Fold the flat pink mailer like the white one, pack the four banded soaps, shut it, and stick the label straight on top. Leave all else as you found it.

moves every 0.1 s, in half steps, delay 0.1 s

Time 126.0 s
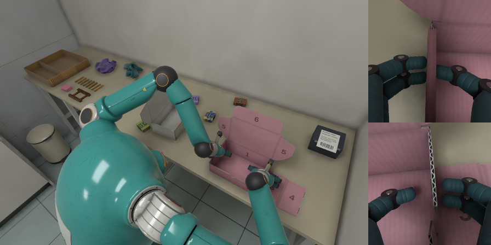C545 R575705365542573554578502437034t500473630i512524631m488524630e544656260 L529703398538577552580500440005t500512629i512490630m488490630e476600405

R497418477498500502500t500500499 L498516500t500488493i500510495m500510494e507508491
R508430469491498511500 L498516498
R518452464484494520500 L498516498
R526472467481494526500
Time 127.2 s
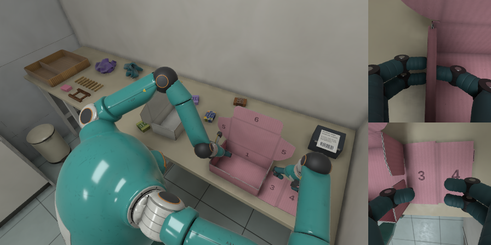C545 R587687345498596526579518441036t500472630i512526631m488526631e549641267 L529703398539576552580500440004t500512628i512490629m488490629e477600404

R558562470480494518500
R541572478487496511500
R521572488494500503500
R511558493
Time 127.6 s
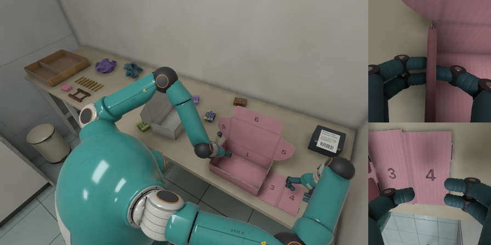C545 R598700338483598513579522442036t500472630i512526631m488526631e554648280 L529703398539576552580500440004t500512628i512490629m488490629e477600404

R506542497
R502534498
R502530500
R502518500
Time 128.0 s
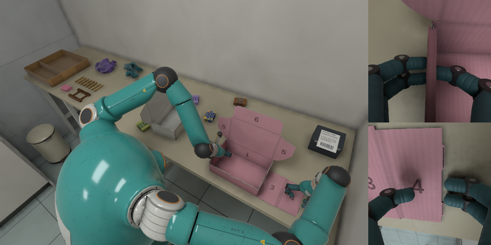C545 R599710337483598512578521442036t500472630i512526630m488526630e553652281 L529703398539576552580500440004t500512628i512490629m488490629e477600404

hold
Ri500503502m500502502
Ri500503503m500503503
Ri500504503
R493510505i500504504
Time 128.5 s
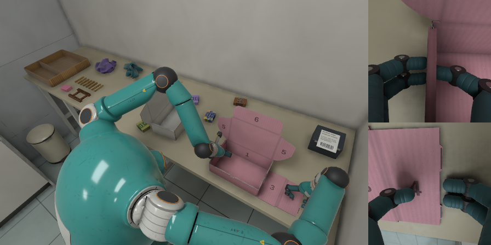C545 R600711337484598512579520441034t500473630i512524629m488524629e553652280 L529703398539576552580500440004t500512628i512490629m488490629e477601404

R487508509500498502500i500505504m500504504
R483506510
R485502508502498504500
R489490507
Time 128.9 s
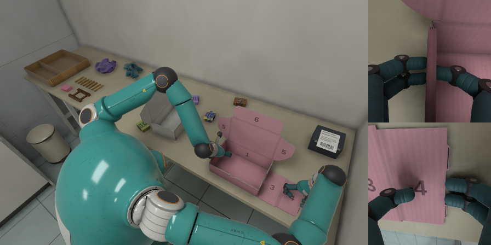C545 R598710338485598512579519442038t500473630i512527631m488527631e553652280 L529703398539576552580500440004t500512628i512490629m488490629e477600404

R489478507m500499501
R489466511498500498500i500497500m500497500
R484458514495500493500i500495499m500495499
R480458518493500489500i500493498m500493498
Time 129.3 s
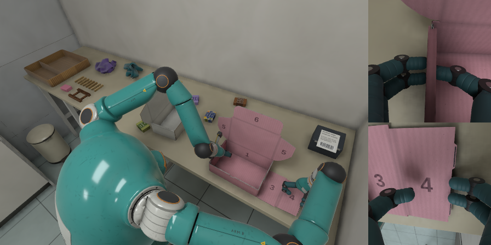C545 R596706339485598511579519442043t500472630i512532633m488532634e553650279 L529703398539576552580500441004t500512628i512490629m488490629e477600404

R473462523491498487500i500492497m500492497
R467468526490498485500i500491497m500491496
R467476528492500485500i500490496m500490496
R475490521495500491500i500491497
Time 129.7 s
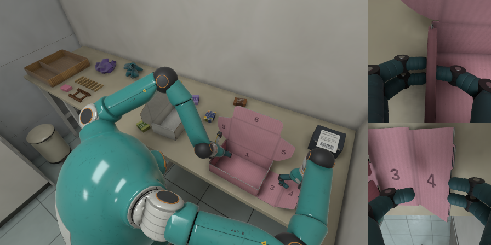C545 R592697342495600503580506441041t500472630i512530632m488530632e554646278 L529703398539576552580500440004t500512628i512490629m488490629e477600404

Ri500492498m500492498
hold
hold
Ri500498501m500498501
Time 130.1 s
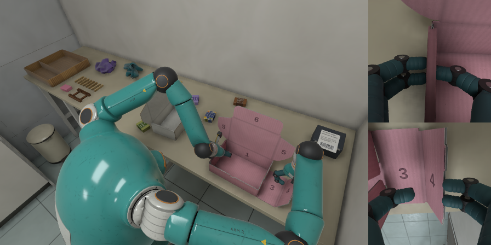C545 R589695344500600501580500440033t500473630i512523629m488523629e554645279 L529703398539576552580500440004t500512628i512490629m488490629e477600404

Ri500499501m500500501
Ri500500502
Ri500501502m500501502
R518510504503498508500i500502502m500502502
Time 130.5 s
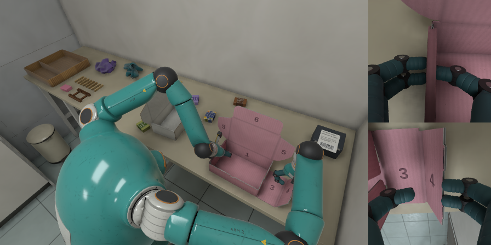C545 R589695344500600501580501441033t500473630i512523629m488522629e554645279 L529703398539576552580500440004t500512628i512490629m488490629e477600404

R552514502510498519500
R571528494515500524500i500502501m500502501
R567548479514500520500i500502500m500502500
R541562478509500511500
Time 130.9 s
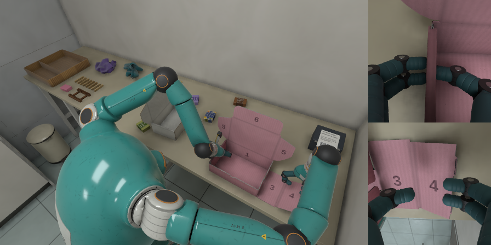C545 R598698344488599508580514442035t500473630i512524631m488524631e555647284 L529703398539576552580500440004t500512628i512490629m488490629e477600404

R513562491504500504500
R489546509
R474522519500500500500
R472490519
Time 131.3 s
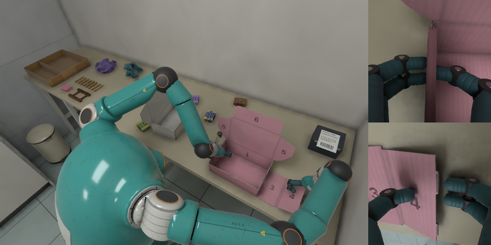C545 R602709342483598512579521443036t500473629i512526631m488526631e555653287 L529703398539576552580500440004t500512628i512490629m488490629e477600404

R482462514
R487444511506502497500
R482440514513504491500
R476446517519506490500
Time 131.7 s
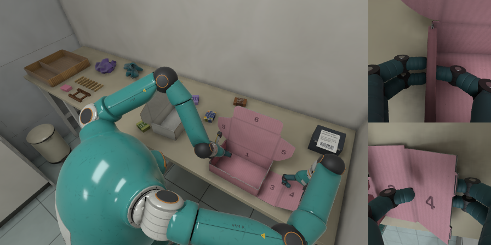C545 R597703345484598514579521443036t500472630i512526631m488526631e555650284 L529703398539576552580500440004t500512628i512490629m488490629e477600404

R471450521527508489500
R467452522531508491500
R465456524535508494500
R463460528534508498500
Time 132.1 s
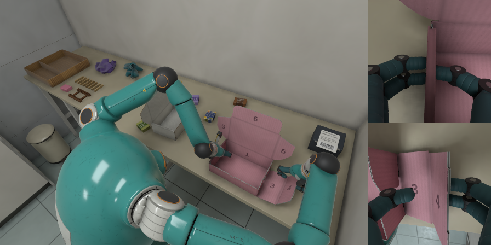C545 R591691350494595532578524442037t500472630i512527631m488526631e551646272 L529703398539576552580500441004t500511628i512490629m488490629e477600404

R458464530532508502500i500499499
R456470531527508507500
R456476533523504513500
R454480535520502518500m500498500
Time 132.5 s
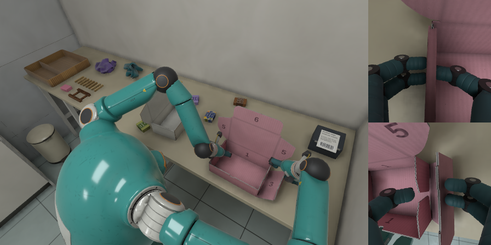C545 R582682357497585553575537445037t500472630i512526630m488527631e547643262 L529703398539576552580500440004t500512628i512490629m488490629e477600404

R452488537518502522500m500498500
R450496537516500522500
R450502537516500522500
R467514524514500520500
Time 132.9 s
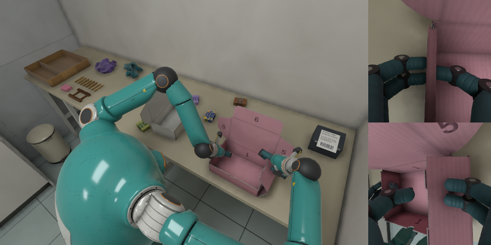C545 R571679365486575564568555450036t500472630i512526630m488526630e546646262 L529703398539576552580500440004t500512628i512490629m488490629e477600404

R498530504509500513500
R524540487502500502500
R535540476493500491500m500502501
R535540474488502479500
